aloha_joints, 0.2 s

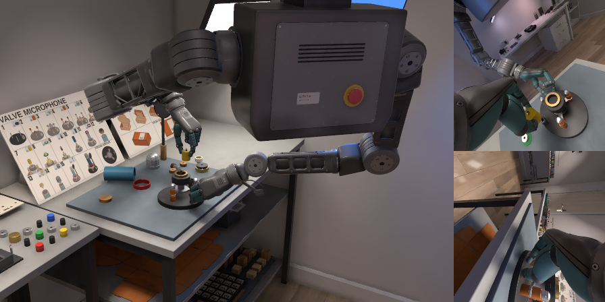R joints 17 17 -70 93 37 -24 -82, 357 167 37, 67 41 -62, -50 86 2, 5, tips 14 33 124, 15 61 125, 6 44 74, -10 40 66. L joints 56 36 -69 80 99 -95 -106, 474 172 150, 1 0 -100, 82 57 1, 12, tips 16 -27 124, 15 -65 125, 7 -44 65, -10 -41 57. Torso joints 503. Base. Camera -975 498 738, 89 -28 -37, -29 -96 3
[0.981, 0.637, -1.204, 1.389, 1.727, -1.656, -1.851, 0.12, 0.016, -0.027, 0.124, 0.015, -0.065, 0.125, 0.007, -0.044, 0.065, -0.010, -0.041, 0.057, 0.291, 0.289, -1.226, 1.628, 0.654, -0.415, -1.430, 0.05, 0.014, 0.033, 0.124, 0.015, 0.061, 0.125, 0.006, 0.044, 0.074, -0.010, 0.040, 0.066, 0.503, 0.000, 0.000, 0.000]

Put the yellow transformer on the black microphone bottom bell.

[0.926, 0.751, -1.202, 1.563, 1.726, -1.668, -1.862, 0.00, 0.016, -0.040, 0.120, 0.017, -0.051, 0.121, 0.007, -0.044, 0.064, -0.010, -0.041, 0.057, 0.290, 0.285, -1.230, 1.603, 0.653, -0.422, -1.429, 0.07, 0.020, 0.033, 0.124, 0.016, 0.064, 0.127, 0.006, 0.044, 0.074, -0.010, 0.040, 0.066, 0.503, 0.000, 0.000, 0.000]
